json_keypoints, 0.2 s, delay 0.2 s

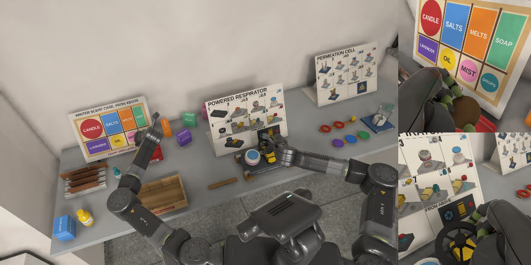R 586 -33 141, 36 44 -83, 84 -53 9, 48, tips 16 3 124, 14 88 123, 6 45 63, -10 42 56, -22 42 51. L 615 553 129, 48 -8 -87, -16 -99 0, 29, tips 16 -17 107, 16 -77 108, 6 -45 65, -10 -42 59, -22 -41 53. Base. Camera -163 139 1053, 66 13 -74, 10 -99 -8
{"right": {"points": [542.6, -85.3, 239.9, 556.9, -15.0, 137.8, 614.2, -51.0, 143.7], "thumb": [15.5, 3.5, 124.2], "index": [14.3, 87.9, 122.7], "middle": [6.4, 44.7, 62.6], "ring": [-9.8, 42.1, 56.4], "little": [-21.8, 41.5, 51.4]}, "left": {"points": [557.5, 562.7, 233.8, 611.2, 528.9, 129.0, 618.9, 577.2, 128.8], "thumb": [15.8, -16.9, 107.3], "index": [15.9, -77.1, 107.9], "middle": [6.4, -44.6, 65.5], "ring": [-10.4, -41.6, 58.5], "little": [-21.8, -41.3, 52.8]}, "base": [0.0, 0.0, 0.000]}

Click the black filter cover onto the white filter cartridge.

{"right": {"points": [522.7, -33.3, 225.0, 538.7, 33.4, 123.1, 585.2, 9.9, 128.5], "thumb": [16.7, 26.6, 122.6], "index": [17.1, 67.2, 120.2], "middle": [6.4, 44.7, 62.5], "ring": [-10.0, 41.5, 56.6], "little": [-21.4, 41.5, 51.4]}, "left": {"points": [550.0, 574.2, 180.2, 605.2, 550.1, 75.0, 609.5, 583.3, 75.0], "thumb": [16.1, -21.9, 106.3], "index": [16.1, -72.1, 106.8], "middle": [6.4, -44.7, 65.5], "ring": [-10.6, -41.8, 58.4], "little": [-21.0, -40.4, 53.5]}, "base": [-0.1, -0.2, 0.000]}
